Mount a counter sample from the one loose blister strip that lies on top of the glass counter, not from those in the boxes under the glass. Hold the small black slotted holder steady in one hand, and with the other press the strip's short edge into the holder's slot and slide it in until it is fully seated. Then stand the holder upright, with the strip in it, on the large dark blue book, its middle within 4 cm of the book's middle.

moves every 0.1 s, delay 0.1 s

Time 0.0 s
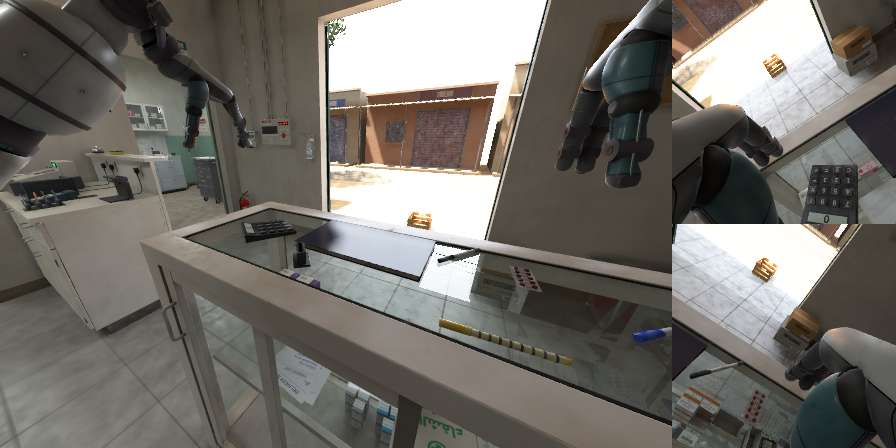C521 R577509322501600501550499586119t521486652i530630654m506630655e637500222 L427504395500600500450500413119t521514652i530370654m506370654e356529319

hold
Ri499500500m500498500
Ri497500500m500476498
Ri494500500m501446482
Ri493500499m502432454 L500500500
Rm502450448
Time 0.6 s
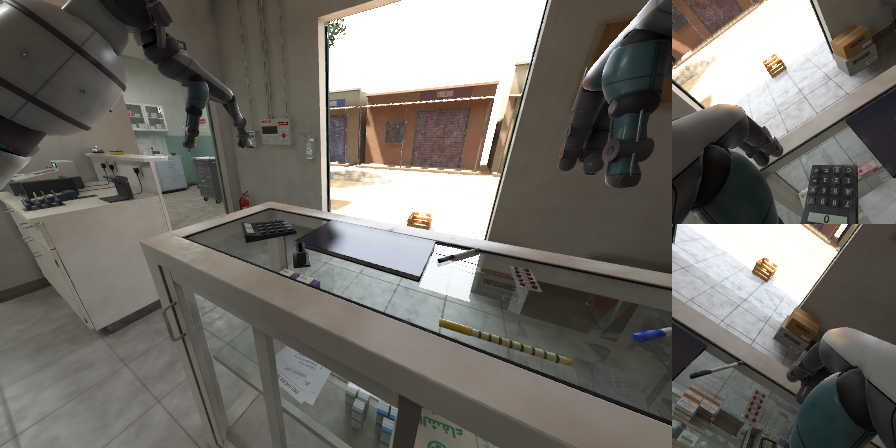C521 R577509322501600501550499586096t521486652i524628653m507577636e637500222 L427504395500600500450500413119t521514652i530370654m506370654e356529319

Rm502477461
hold
Rm501498492
Rm500500494
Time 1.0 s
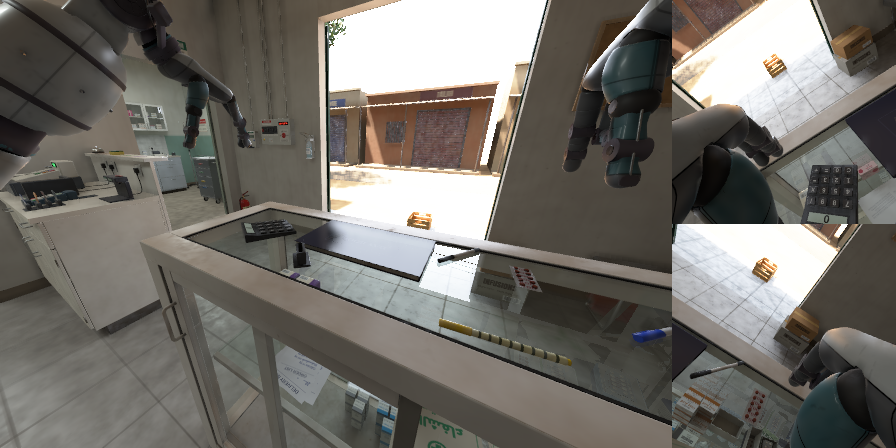C521 R577509322501600501550499586083t521486652i522625654m508554598e637500222 L427504395500600500450500413119t521514652i530370654m506370654e356529319

hold
hold
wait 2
Li498500500m500510500
Li496500500m500536493
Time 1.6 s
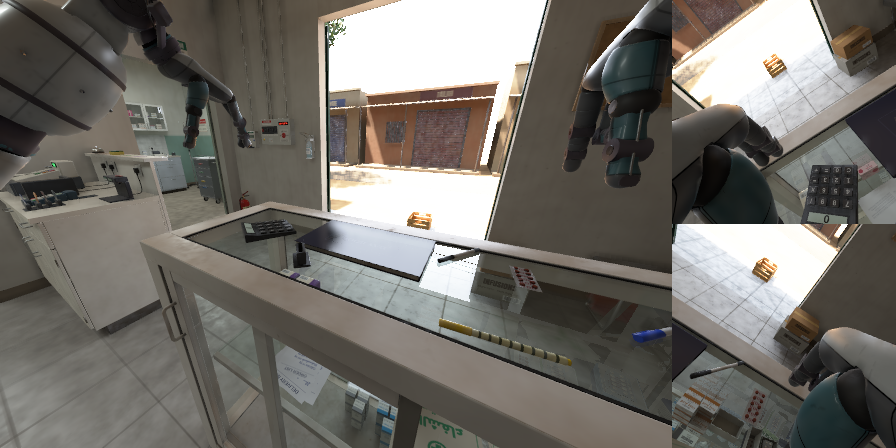C521 R577509322501600501550499586083t521486652i522625654m508555593e637500222 L427504395500600500450500413119t521514652i530370654m506372654e356529319

Li493500499m501564468
Li494500499m502560447
Lm503538448
hold
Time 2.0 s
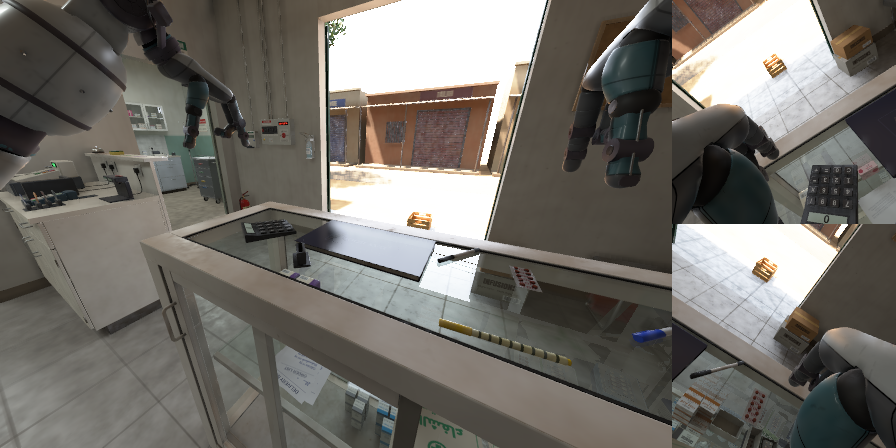C521 R577509322501600501550499586083t521486652i522625654m508555593e637500222 L427504395500600500450500413087t521514652i522371653m508442605e356529319

Li499500500
Lm500501496
hold
hold
hold
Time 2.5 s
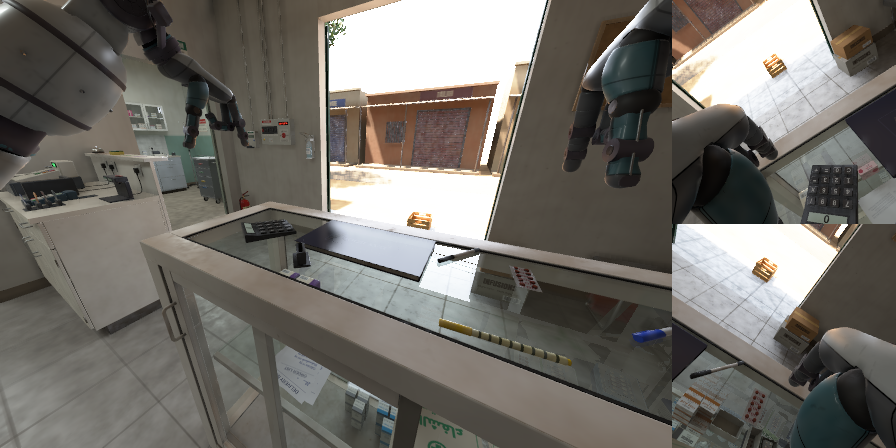C521 R577509322501600501550499586083t521486652i522625654m508555593e637500222 L427504395500600500450500413086t521514652i522371653m508445593e356529319

hold
R503506503500505500500t500501500i499498500 L504506497500498497500t500498501i500508502
R506512507500510500500t500505501i499494500 L508512494499495494500t500495501i500512502e493511495
R507518511500515500500t500508501i500492500 L510517492498493492500t500492501i500514501e490515492
R508521513500517500500t500510501i500493499 L513520490498492491500t500490501i500512500
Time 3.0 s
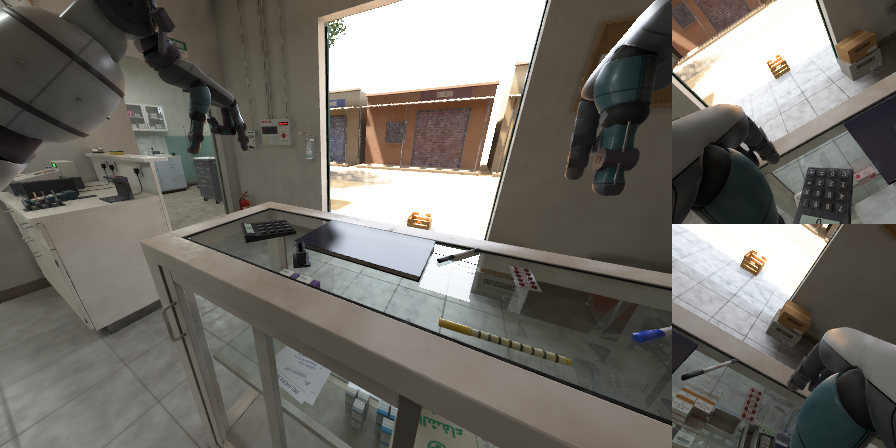C521 R579513325500600501561499579075t522491653i521617656m508555593e636501224 L430508393507600499456502410076t522510653i522382655m508445593e353533317

R509523514500518500500t500511500 L514522488498491489500t500488501i500511500
R510522513500519499500t500511500i500495499 L515523487498491488500i500506500
R510522513500519499500t500511500i500493500 L515523487498491488500i500506500
R510522513500519500500t500510500i500490496 L515524488498491488500t500498498i500504500
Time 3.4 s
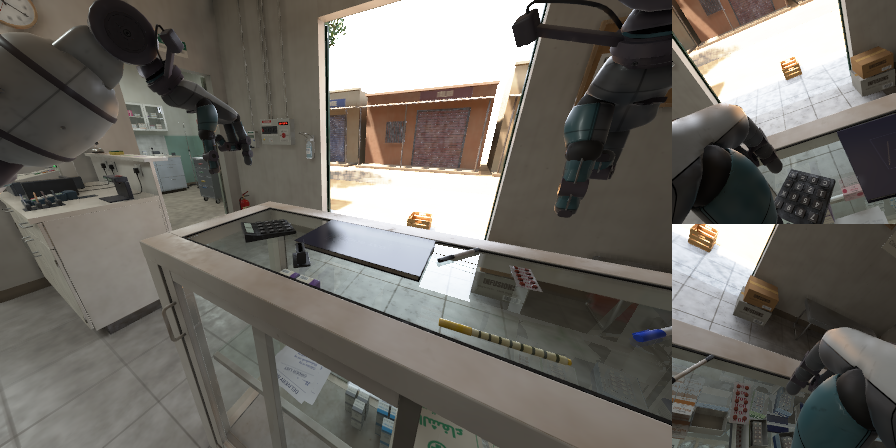C521 R583523330500600501581499559058t522504653i522610655m508555593e634501231 L437517388523597499469506405058t522498654i522393654m508445593e346539310

R510523513499519500500t500510497i501489491e491495514 L516525488498491488500t500495499
R509523513499519499500t501511490i502490486e489488511 L516524487498491489500t500492499
R509522513500519499500t502511484i501496492e489490512 L515524486498491489500t500498500i500504500
R509522513500519499500t502507486i501497492e490497516 L515524487498490488500t500488500i501515499m500500497
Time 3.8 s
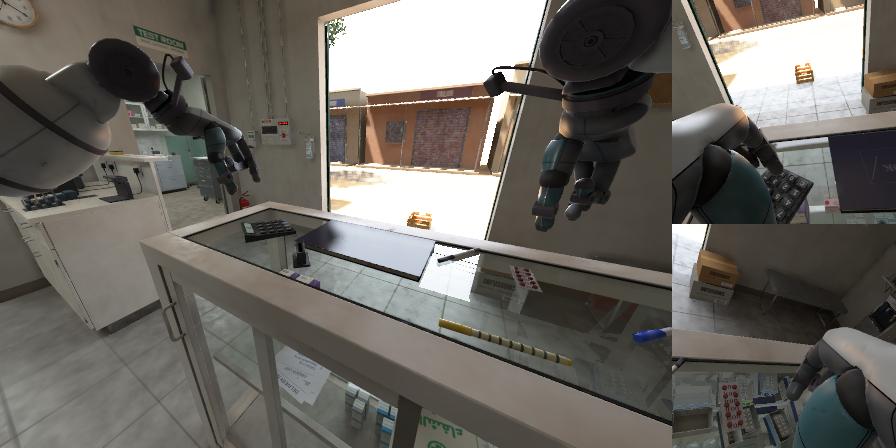C521 R587533336500600500594500534036t523519644i523596642m508555593e630499236 L445528382538592501483507402050t522491653i522396654m508445593e340543301

R510522514500519499500t500503498i501496495e488493515 L515524487498490488500t500498500i500499500m500501500
R510523514500519500500t500502496i501497494e487493515 L516525487498491488500t500497500m500500501
R510522513500519500500t500500498i500500499e487495516 L516524487498491488500
R510522513500518499500e485492516 L515524487498491489500
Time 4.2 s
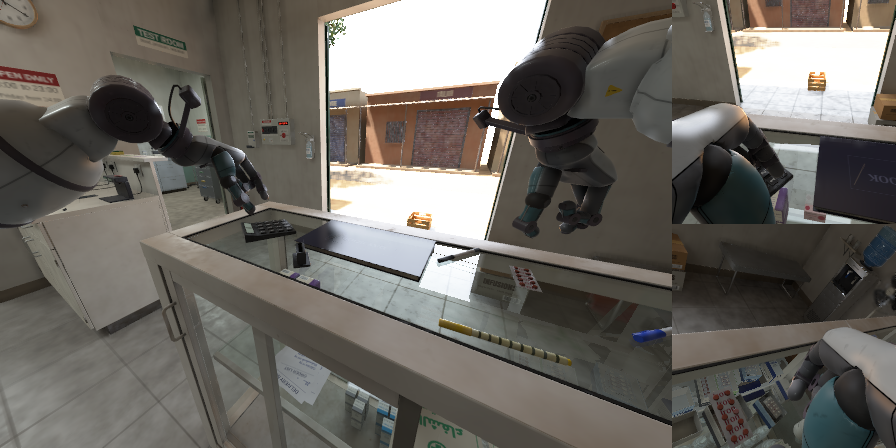C521 R592542342499600500600501506030t524523637i524593637m508555593e624497243 L452538377554584505499506400047t522488653i522396655m508446593e335547292

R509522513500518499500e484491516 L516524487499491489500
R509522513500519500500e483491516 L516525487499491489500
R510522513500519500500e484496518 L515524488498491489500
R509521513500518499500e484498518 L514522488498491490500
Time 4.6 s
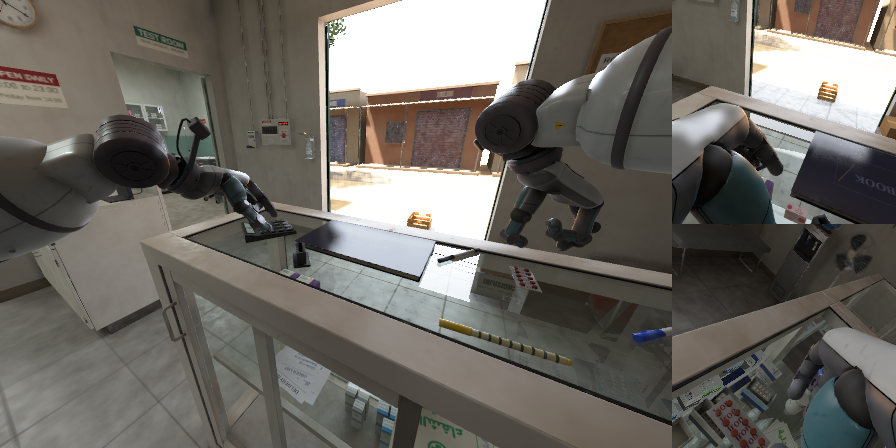C521 R596552347500600500598500478032t524522636i524594638m508555593e617494251 L460548371565575511513503401047t522488653i522395654m508445593e332549286

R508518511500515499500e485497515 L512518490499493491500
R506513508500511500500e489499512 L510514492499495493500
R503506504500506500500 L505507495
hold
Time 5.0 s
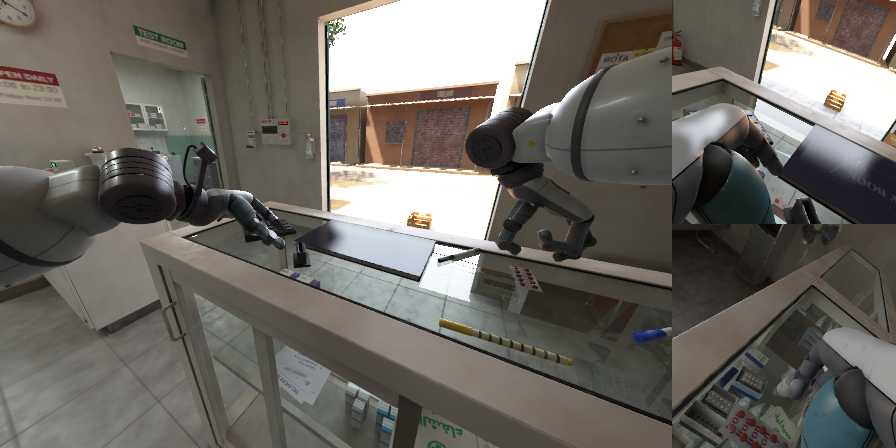C521 R599558351500600500592500462032t524522636i524594638m508555593e613494256 L464553368571568516522500402047t522488653i522395654m508445593e331549284

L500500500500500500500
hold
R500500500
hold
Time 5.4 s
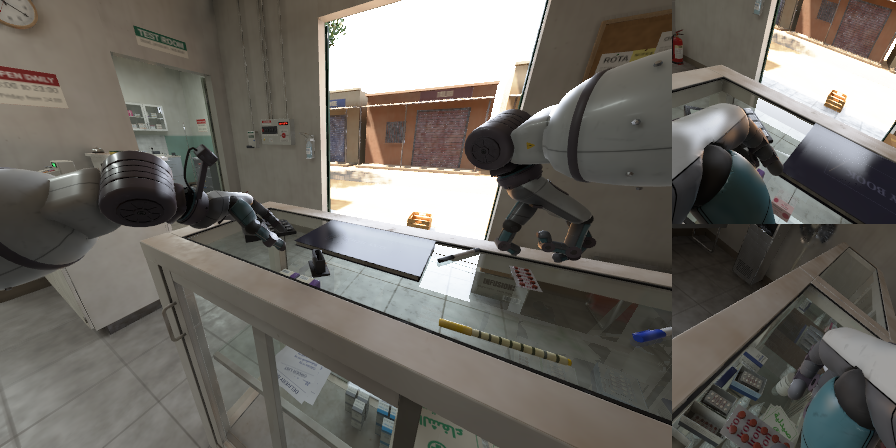C521 R599558351500600500592500462032t524522636i524594638m508555593e613494256 L464553368572568516522500402047t522488653i522395654m508445593e331549284

hold
L505499497499500502500
L514498492499499505500
L523497487498498509500
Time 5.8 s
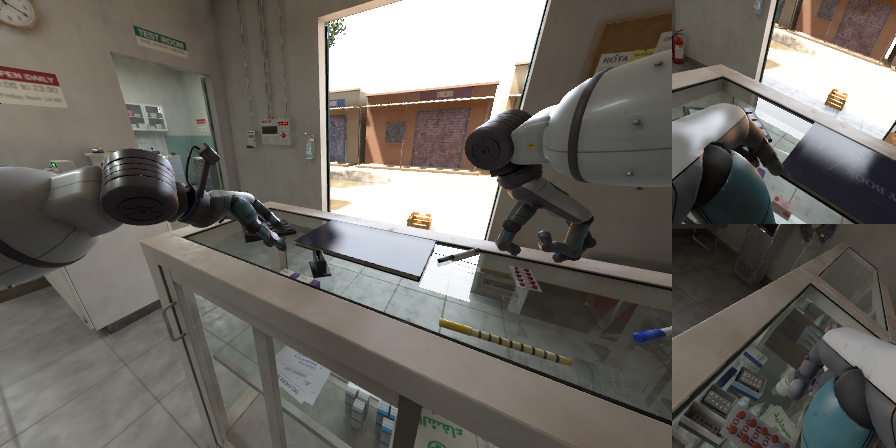C521 R599557351500600500592500462032t524522636i524594638m508555593e613494256 L467553367569570516522500402047t522488653i522395654m508445593e333548288

L529496483497498511500
R501501500 L528496484497499511500
L524497486498499510500
L516498490499499507500
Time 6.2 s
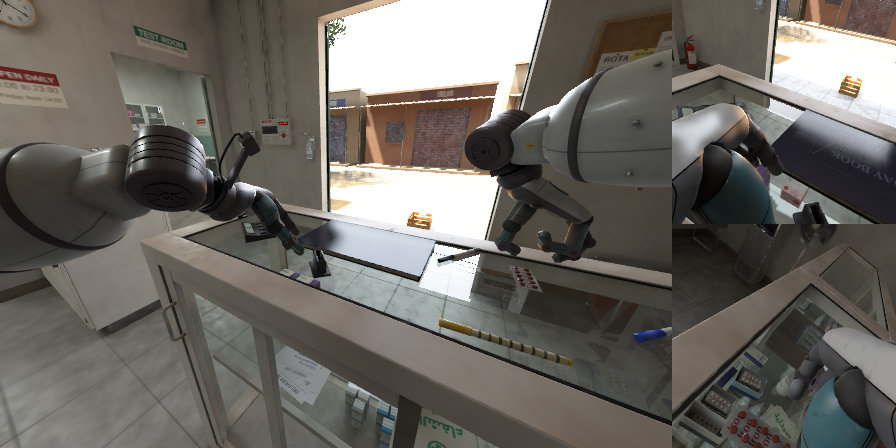C521 R599558351500600500592500462032t524522636i524594638m508555593e613494256 L476552361559579514524500403047t522488653i522395654m508445593e341545302

hold
hold
R499499500
R499500501
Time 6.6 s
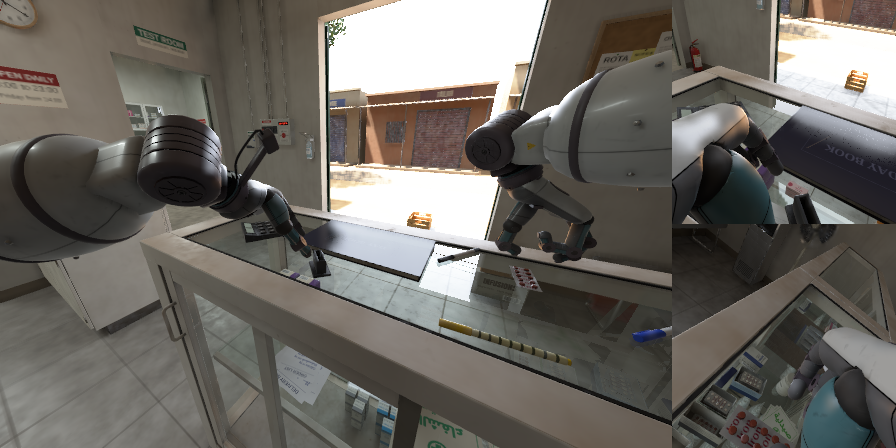C521 R599558351500600500592500462032t524522636i524594638m508555593e613494256 L479552359555582515525500403047t522488653i522395654m508445593e346543309

R501506506 L504506501
R504515514 L510516502
R505523517 L515523504
R504527515 L517526505499500500500
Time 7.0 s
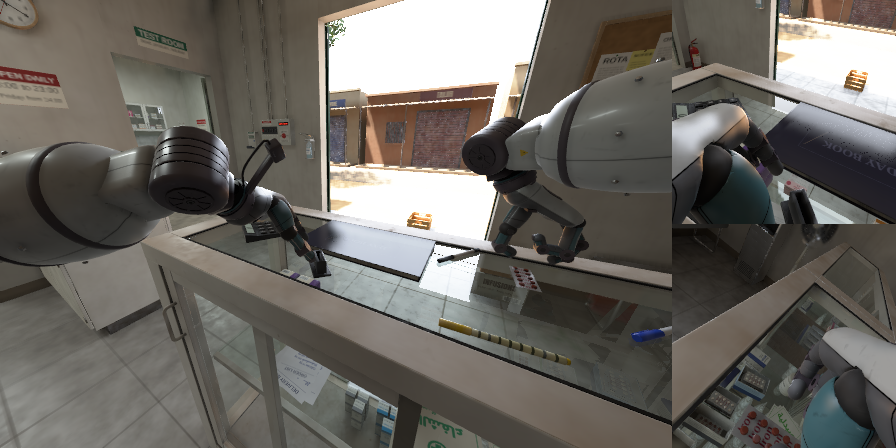C521 R600563355500600500592500462032t524522636i524594638m508555593e612498260 L482557360555582514525500403047t522488653i522395654m508445593e348543312

R502523508501500500500 L514522504
R501516502 L510516502
R500507499 L506508500
R499503499 L502503500
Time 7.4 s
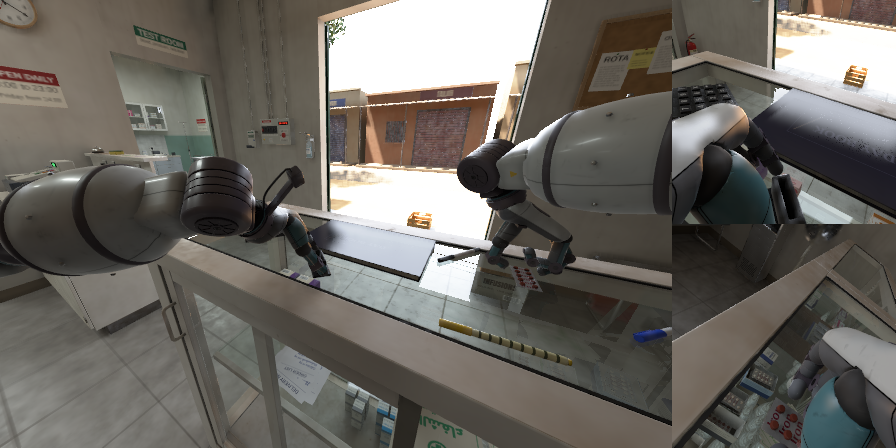C521 R601570358500600500592500462032t524522636i524594637m508555593e612501262 L487565361556582514525499403047t522488653i522395654m508445593e351544316

Le498497498
hold
hold
Ri500500499 Li500501500
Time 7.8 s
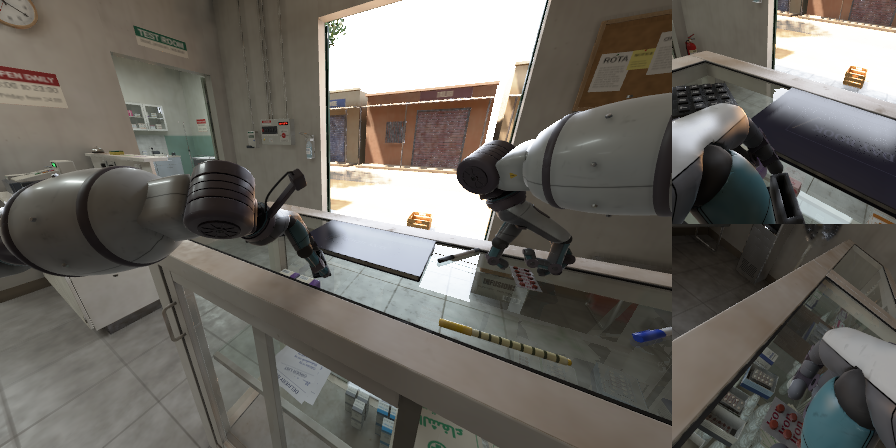C521 R601570358500600501592500462032t524522636i524594637m508555593e612501262 L487565361556582514525500403047t522488653i522395654m508445593e351544316

Rt501504497i501496498 Lt500496500i500504500
Rt500505497i501495498 Lt500495500i500505500
Li500505500
Rt500503499i501496500 Lt500496500i500505500
Ri500495500 Lt500496500i500505500
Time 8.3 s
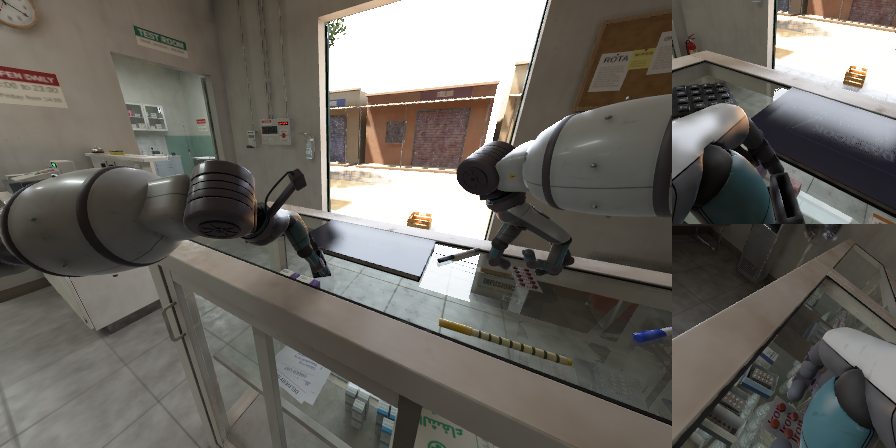C521 R601571357500600500592500462025t524526633i525589635m508555593e612501262 L487565361556582514525499403040t522483653i522401655m508445593e351544315

Rt500503500i500495500 Li500505500
Rt500504500i500495500 Lt500496500i500505500
Rt500504500i501495500 Lt499496500i500505500
Rt500499500i500499500 Lt500501500i499500500
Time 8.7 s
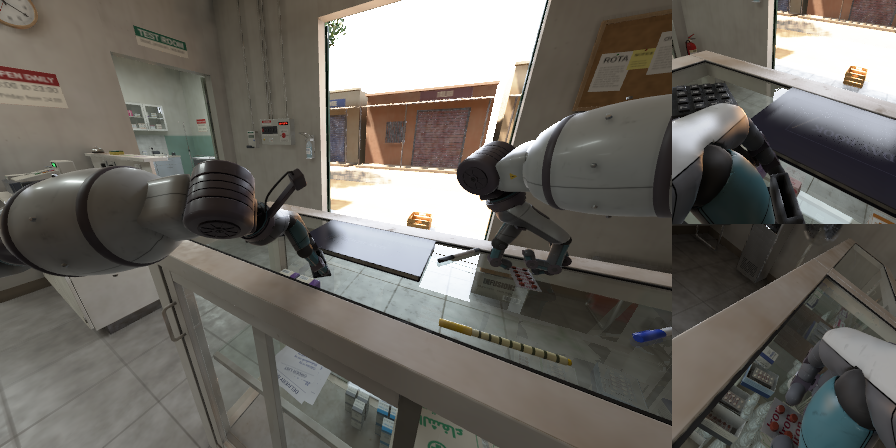C521 R600571357500600500592500462020t524529633i525584635m508554593e612501262 L487565361556582514525499403034t522480653i522406655m508445593e351544315

Rt500501499i500498499m500500498 Lt501487498i502513498m500500498
Rt500503498i500497498m500499496 Lt502473494i504526494m500501496
Rt501504499i501496499 Lt503464491i506535490
R500498500m500500496 L500494500m500500496
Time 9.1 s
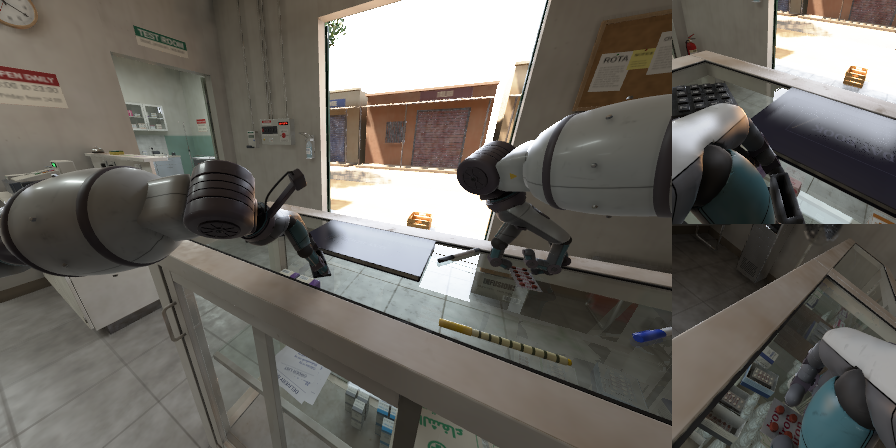C521 R600570357500600500592500462019t524529633i525584635m508554590e612501262 L487565361556582514525499403031t522478653i522408654m508446591e351544315

R500494500t500503499m500500496 L500484500500501500500t503464491i505536490m500500496
R500487500m500500496 L503477504500504499500m500500496
R499481500m500500496 L505475507500509499500m500500496
R493474502504498500500e496484494 L507479510500513499500t504463490m500500496
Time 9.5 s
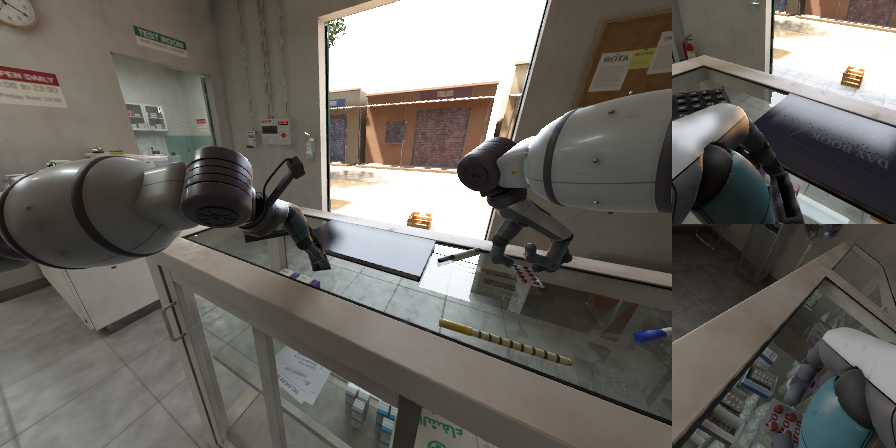C521 R600567357500600500592500462019t525530634i526584636m508554585e611499261 L488558362557582511521499402030t521478653i522408654m508446586e351542316

R484468503508496499500m500500497 L508486512499515498500
R476468504512494499500m500501497 L508491513499516498500m500500496
R470475505515493500500 L508493513500516498500
R468480506517493500500 L509494513500516498500
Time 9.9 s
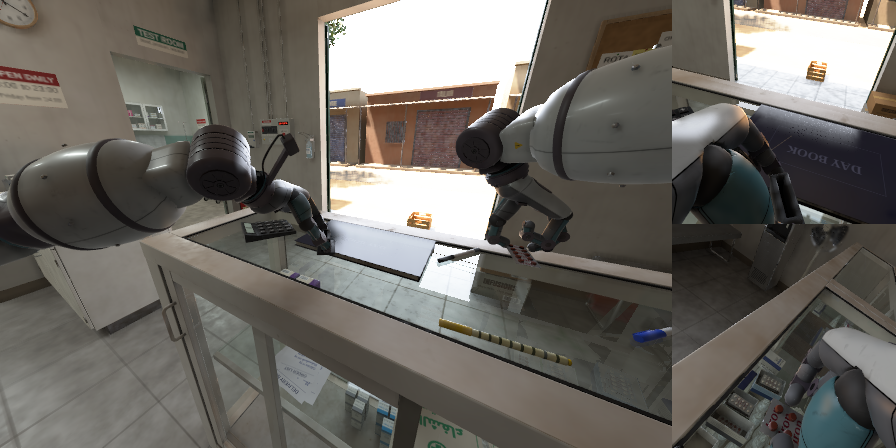C521 R593554360500599514595504468019t524530634i526584636m508555581e611492256 L491553367559581497499498400030t521477653i522408654m508446581e351543316

R468482506517493500500e503493492 L509494514499516498500m500499498e502497502
R467483506517492500500e502490490 L509493514499515498500
R467483507517492500500 L509493513500515498500
R467483506517493500500e505500494 L509494512500516498500
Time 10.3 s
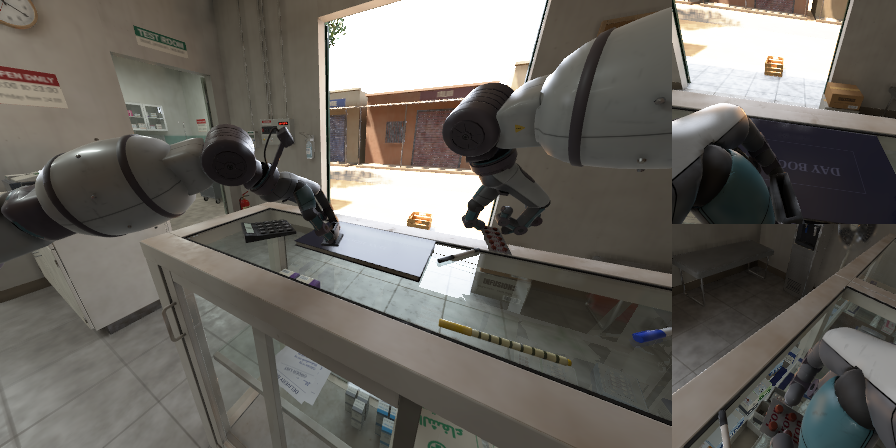C521 R580548363499594535597509479019t524530634i526584636m508555581e612489253 L495551371558580484478497402031t521477653i522408654m508445579e353542317

R467484506517493500500e509511499 L509493513499516497500
R468485507517492500500e507510500 L510493514499515497500
R469484508517492500500e507514503 L510493514499515498500
R468484507517492500500e506515505 L510493513500516498500
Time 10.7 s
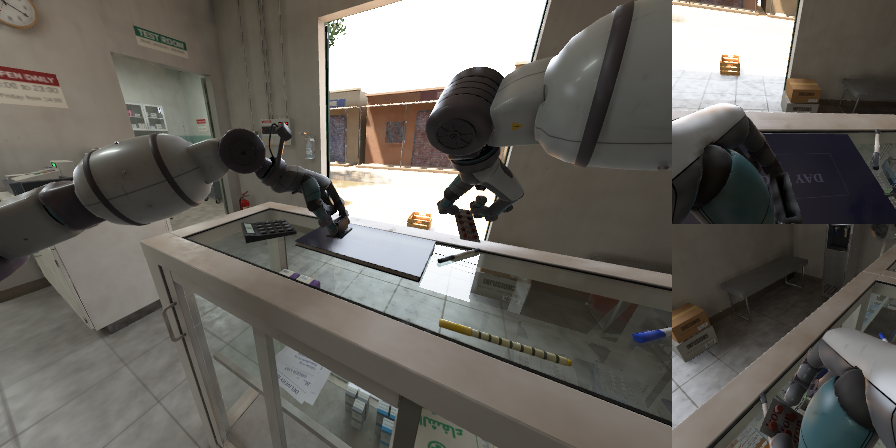C521 R566540367494582557599512493019t524530634i526584636m508555581e614490252 L499548376555578470456497410031t521477653i522408654m508445579e357542322

R468484507517492500500e502508504 L510494513500516498500
R468484507517492500500e499504504 L510495513499515498500
R467484507517492500500e498507507 L510494513499515498500
R467485508517492500500e501518512 L510493513500516498500
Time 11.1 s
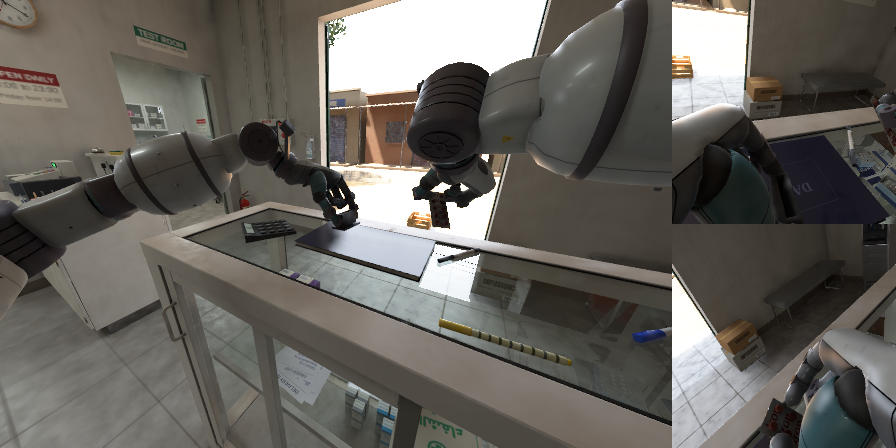C521 R550531371486564576599511509019t524530634i526584636m508555581e615495254 L503545382548576456434498425031t521477653i522408654m508445579e368541332

R468485509517492500500e500518513 L510494512500516499500
R469485509517493500500 L511494513499515499500
R469484508518493500500 L511493512499515499500
R468485508518492500500 L510493511499515498500
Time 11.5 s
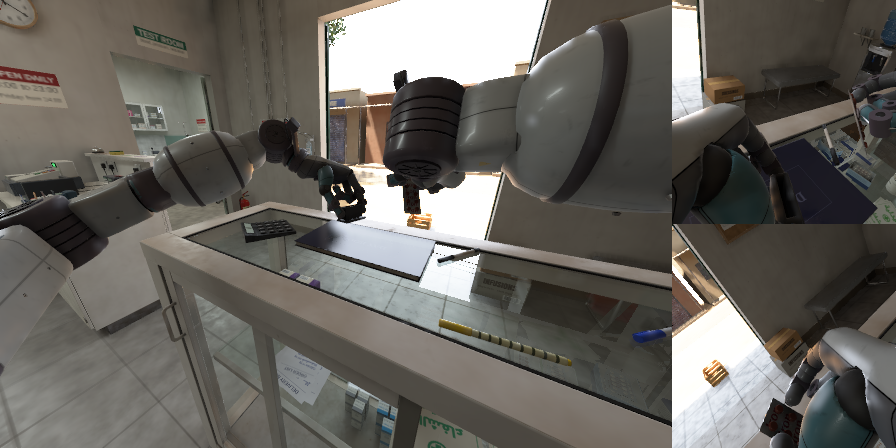C521 R535523375478544587597506522019t524530634i526584636m508555581e613500260 L507543387537575445418499442031t521477653i522408654m508445579e380541340

R468485509517492500500 L510494511499514498500
R468487512517492500500 L509495510500512499500
R467491515517493500500e485505517 L506496508500510500500
R472498518514494500500e482500516 L503498504500506500500e514496506
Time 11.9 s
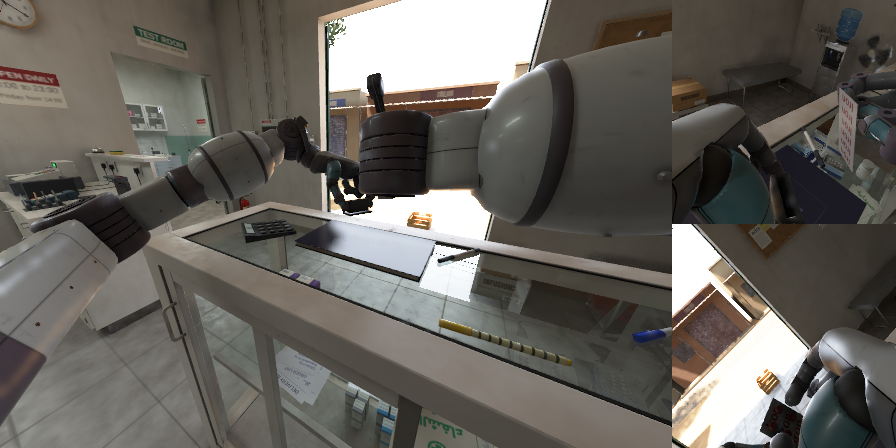C521 R521516380467521592594499534019t524530634i526584636m508555581e608503266 L511541391527574438409500460031t521477653i522408654m508445579e393542347

R478505519509496500500 L501498501
R488507514
R497505507
R501500502
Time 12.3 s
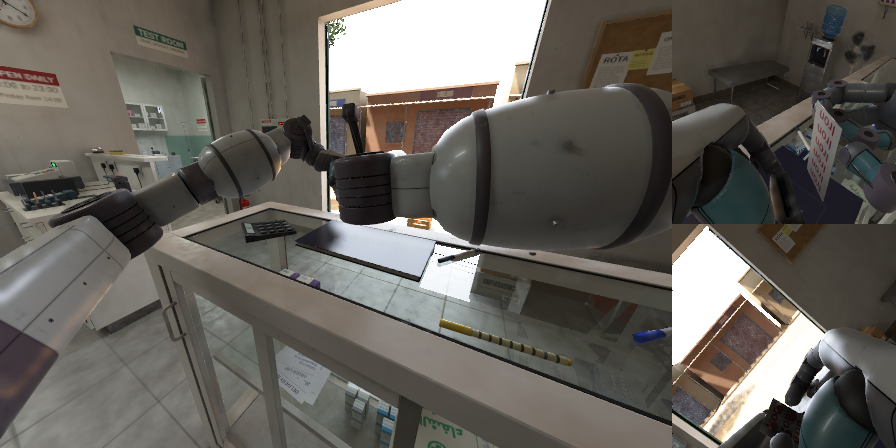C521 R513517387463512592592495538019t524530634i526584636m508555581e603504271 L511540391525574437407500463031t521477653i522408654m508445579e394541347

hold
hold
hold
R496501508504501500500
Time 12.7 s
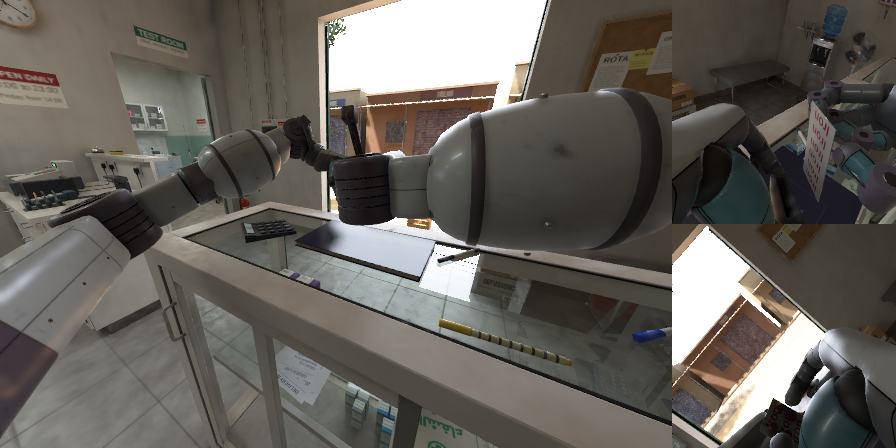C521 R513517387463511592592495538019t524530634i526584636m508555581e603504271 L511540391525574437407500463031t521477653i522408654m508445579e394541347

R493502516507502501500
R493506515
R497507508502501501500 L499500501
R501507501
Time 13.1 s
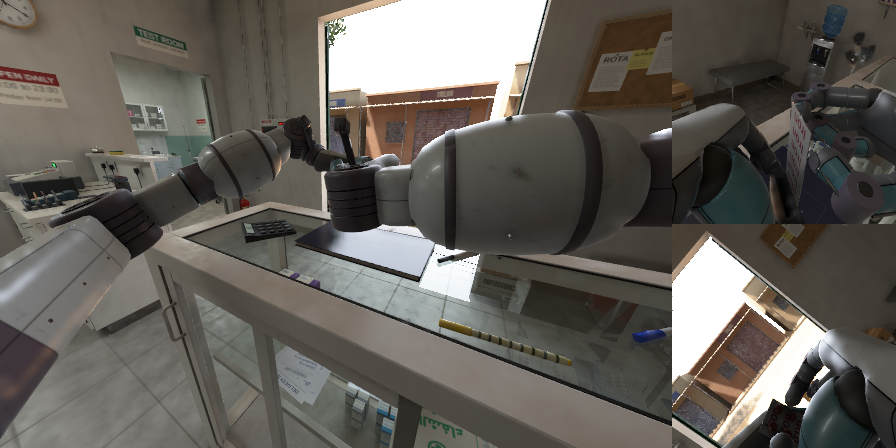C521 R511518392464506593593494536019t524530634i526584636m508555581e600507275 L511540391525574437407500463031t521477653i522408654m508445579e394541347

R501507498 L500498499
R501510498e498497500
R501513499e497493499
R500513499e497493499
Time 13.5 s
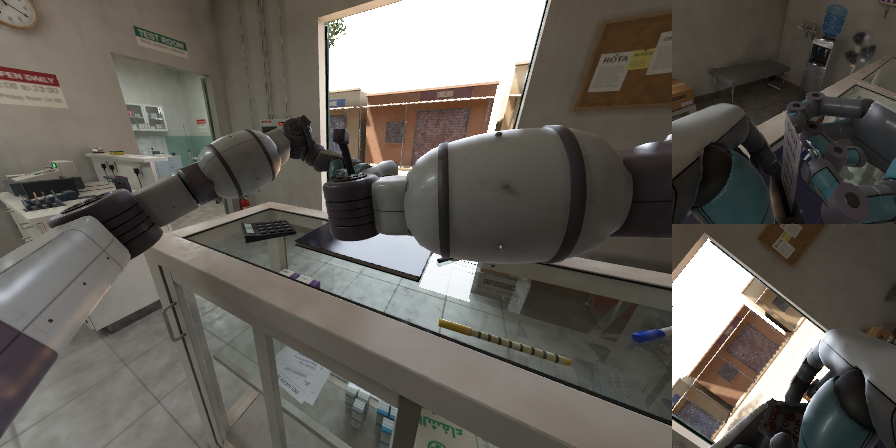C521 R511522392465505593593494536019t525530634i526584636m508555581e599507276 L511541391525574437407500463031t521477653i522408654m508445579e394541347

R500513498e496494500 Lt506464490m500499500
R500509498e497493499
R500506499e498494499
R500503500
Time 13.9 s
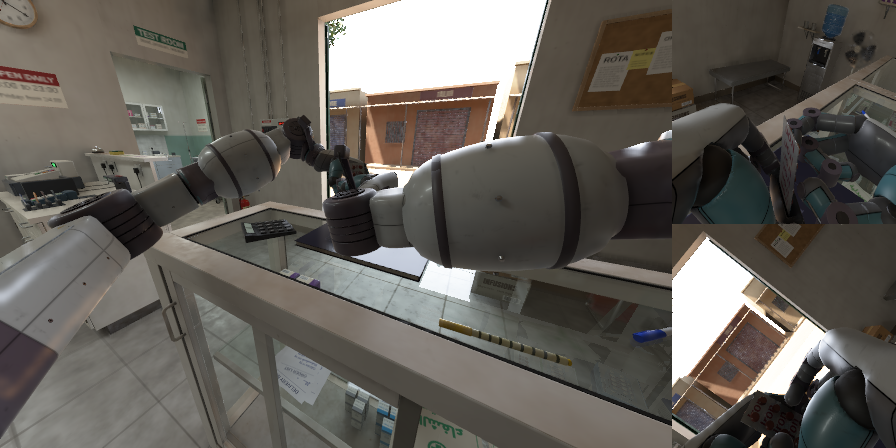C521 R511526391464504593593494536019t525530634i526584636m508555581e597505276 L511540391525574437407500463031t523477653i522408654m508444579e394541347

L500500500
hold
hold
R500503499e499496499
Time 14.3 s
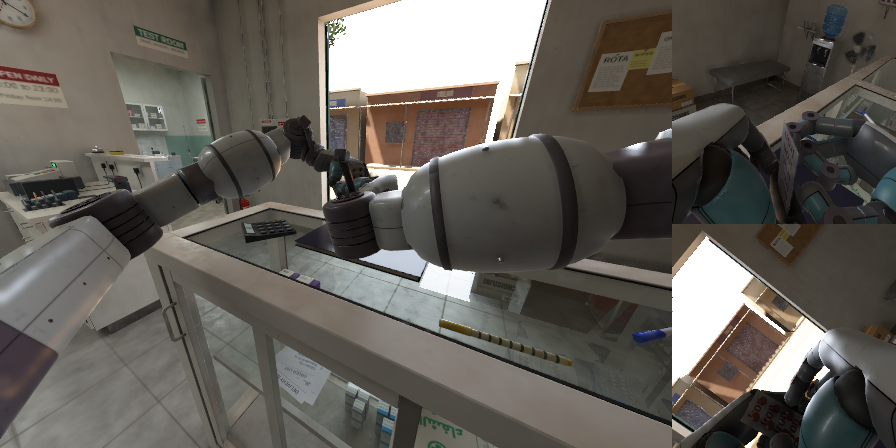C521 R511527391465505593593494536019t525530634i526584636m508555581e597505276 L511541391525574437407500463031t523477653i522408654m508444579e394541347

R500507498e498495499 Lt503464490
R500509498e497496500
R501509499e496494500
R501507499e496492499
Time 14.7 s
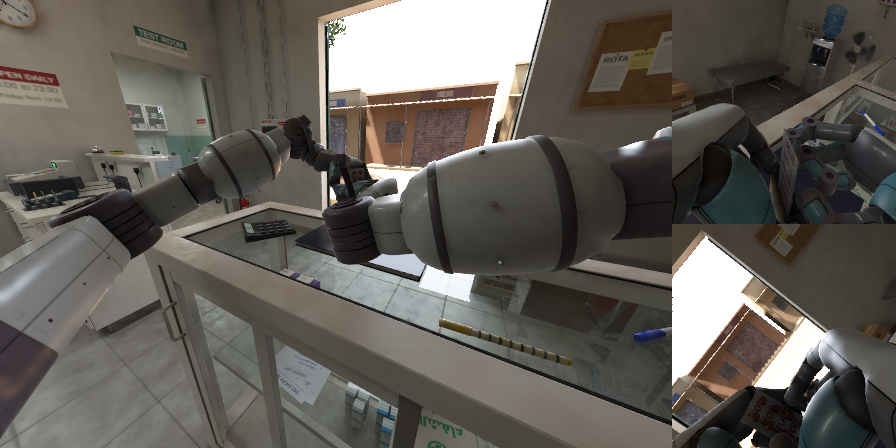C521 R512530391464505593593494536019t525530634i526584636m508555581e596503276 L511540391525574437407500463031t523477653i522408654m508444579e394541347

R500506499e497496500
R500504499e499499500
hold
hold
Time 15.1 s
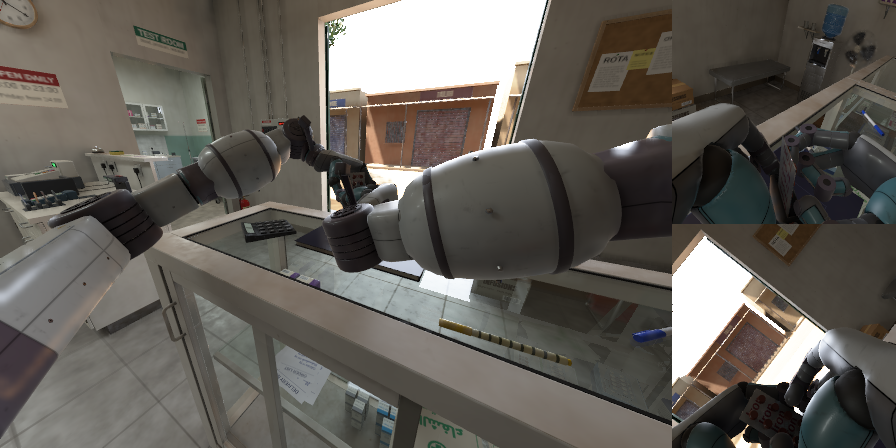C521 R512532391464505593593494536019t525530634i526584636m508555581e595501276 L511540391525574437407500463031t523477653i522408654m508444579e394541347

hold
Rt499501499i500498499
Rt501500500i500499500 Lt502464490
Rt500499500i500501500
hold
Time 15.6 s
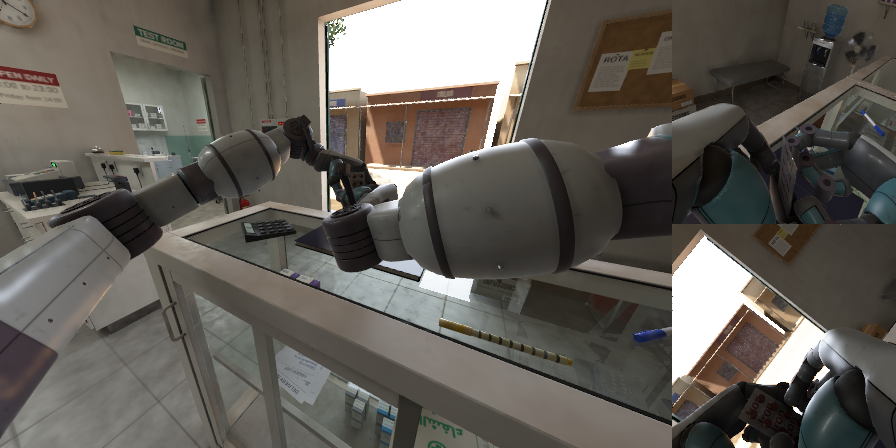C521 R512532391465505593593494536019t525530634i526584636m508555581e595501276 L511540391525574437407500463031t522477653i522408654m508444579e394541347

Rt500498500i500502500
Rt499496500i499505500m500499505
Ri499505499m500500507
Rt499499500m500499509
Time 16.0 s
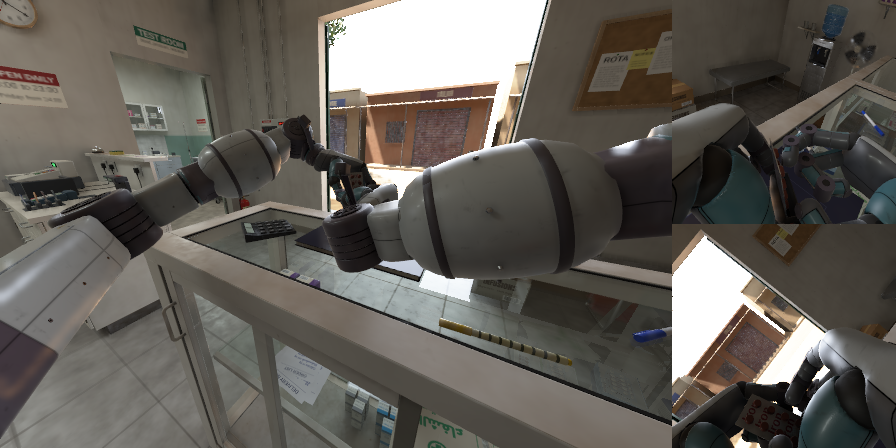C521 R512532391465505593593494536025t525526634i525589636m508554585e595501276 L511540391525574437407500463031t521477653i522408655m508444579e394541347

Rm500500507
Rm500500505
R502499494t500497500i500503500
R506499483t499494504i498505504
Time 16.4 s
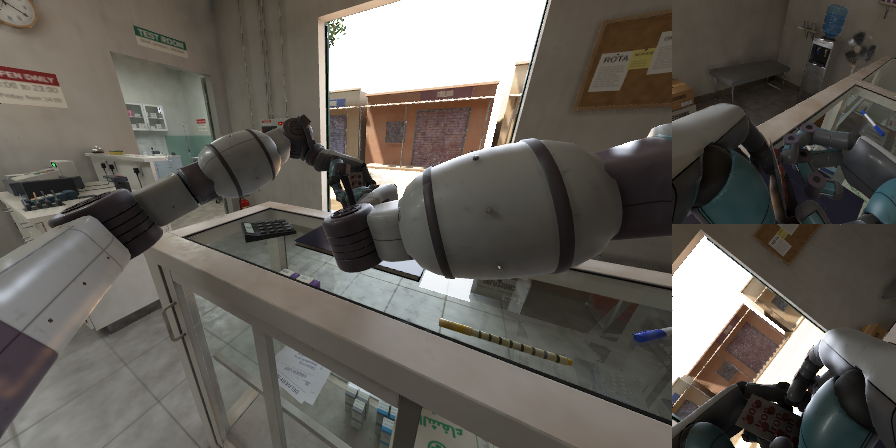C521 R512532390465505593593494536026t524526634i525591635m508554592e596501275 L511540391525574437407500463031t521477653i522408655m508444579e394541347

R511498472t499495504 L503503500501499501500
R514497465 L508511500504498502500
R513497466i500500501e518491481 L512522499507497503500
R510499472 L513532499508496503500
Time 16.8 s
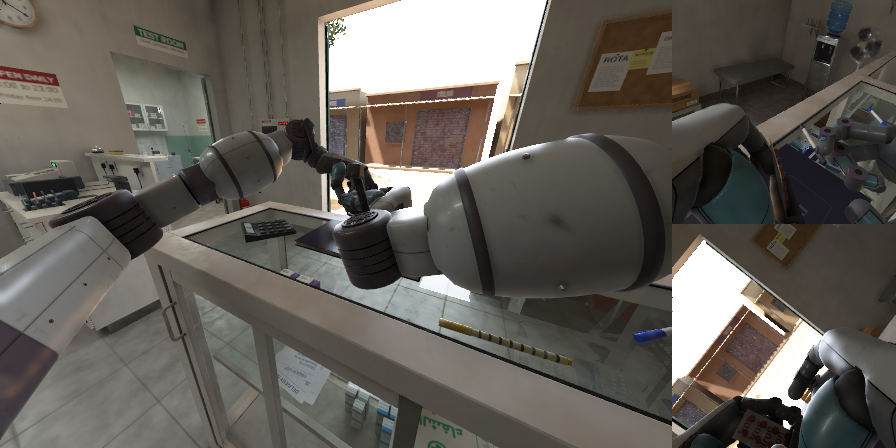C521 R516531378464505593593494536033t523521638i523595639m508554592e601500270 L513544392525576440408500461031t521477653i522408655m508444579e394541347

R506500482 L509534500507496502500
L505532501504497501500e494506498
R500500499 L502524501
L500515501
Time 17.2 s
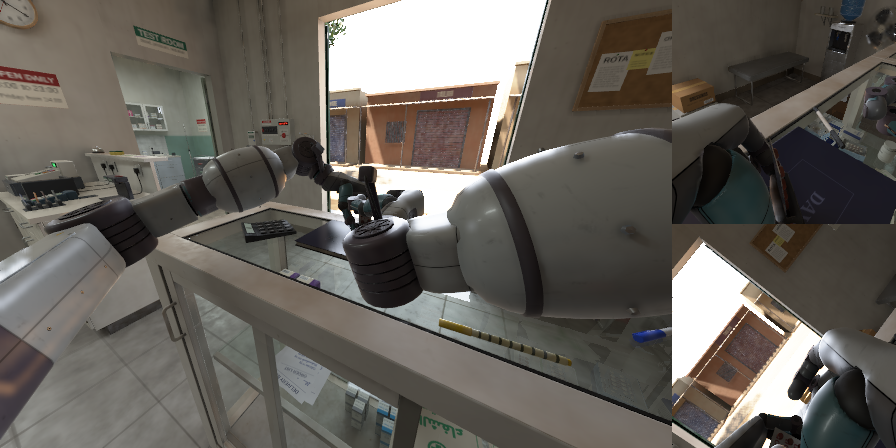C521 R519531372465505593593494536033t523521638i524595639m508554592e606498266 L517558392525582448410500457031t521477653i522408655m508444579e392544346

L500508500
hold
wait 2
L499500500t502482497i503519497
Lt500499500i500501500
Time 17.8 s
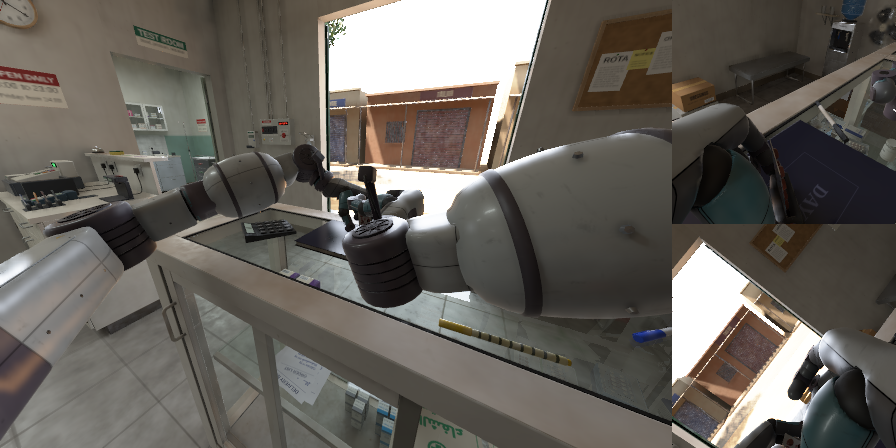C521 R519531372465505593593494536033t523521638i524595639m508554592e606498266 L517561392525582448410500457031t521477653i522408655m508444579e391546346

Lt500501500i500499500
hold
Lt500501500
Li500500499
Lt500505500i500496500m500500501
Lt500506500i500493500m500501506
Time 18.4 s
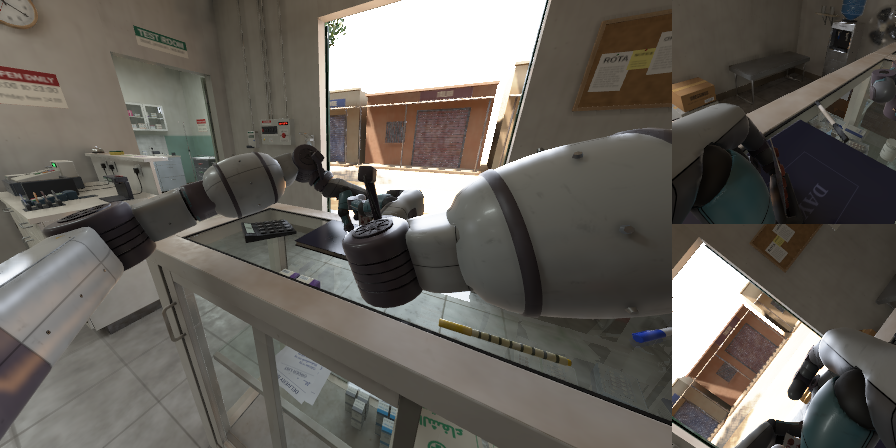C521 R519531372465505593593494536033t523521638i524595639m508554592e606498266 L517561392525582448410500457036t521480653i521405654m508444579e391546346

Lt500505500i500494500m500500507
Lt500501500i500499500m500500507
L499495502t500501500i500499500m500500507
L497487507t500504500i500496500m500501506
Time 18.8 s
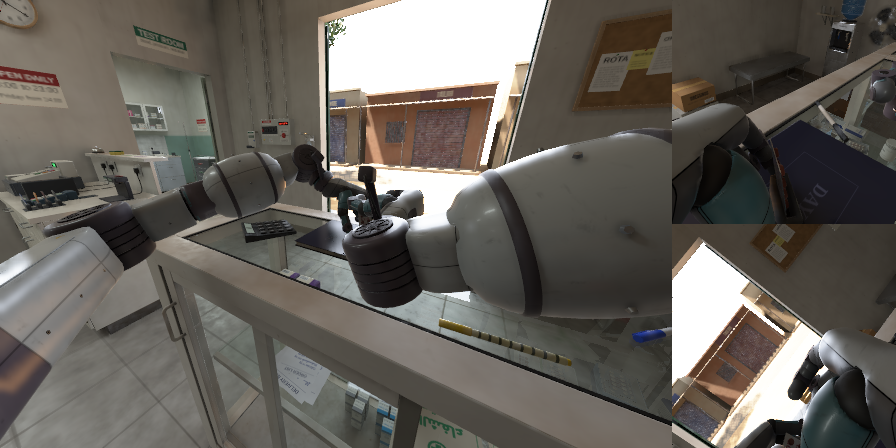C521 R519531372465505593593494536033t523521638i524595639m508554592e606498266 L517561392525582448410500457043t521485653i521399654m508444586e391546346

L495477512t500508500i500492500m500501505
L493470515m500501503
L491464517e511484504
L491461518e514480505
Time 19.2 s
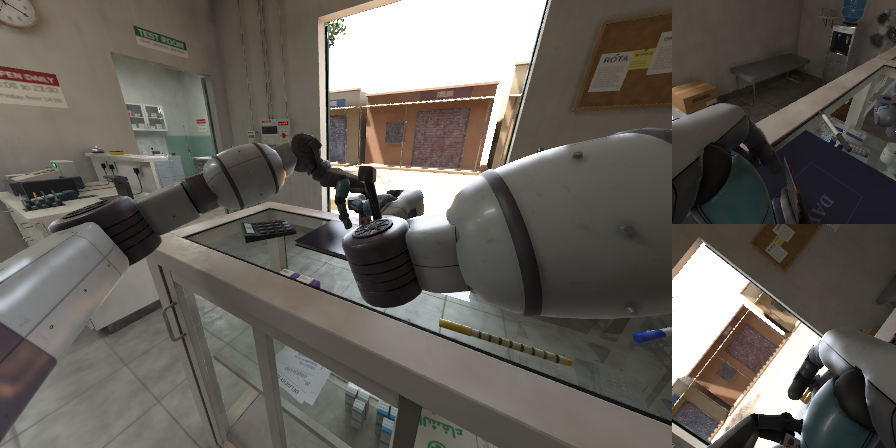C521 R519531372465505593593494536033t523521638i524595639m508554592e606498266 L514551398526582448410501456052t521492653i521392655m508446592e395541347

L492461517e515479505
L493463515e515483504
L494468513501500501500
L495475510
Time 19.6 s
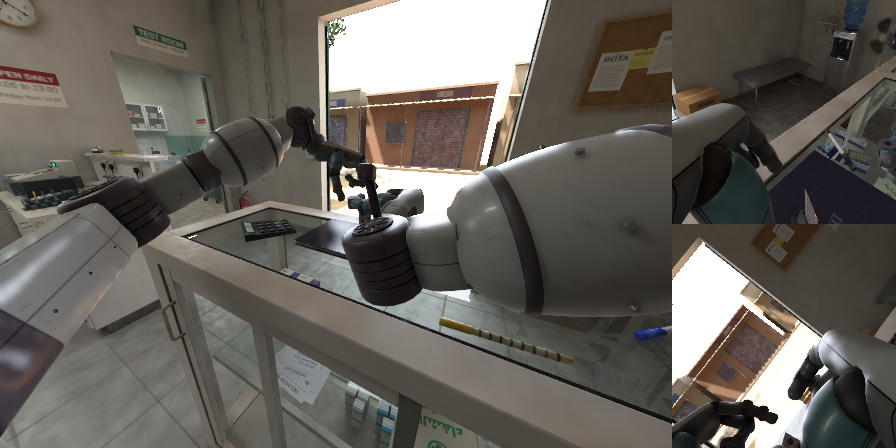C521 R519531372465505593593494536033t523521638i524595639m508554592e605498266 L511534404526582448410500456053t521492653i521392655m508446593e401533349

L497486506
L499494503
L500499501
hold
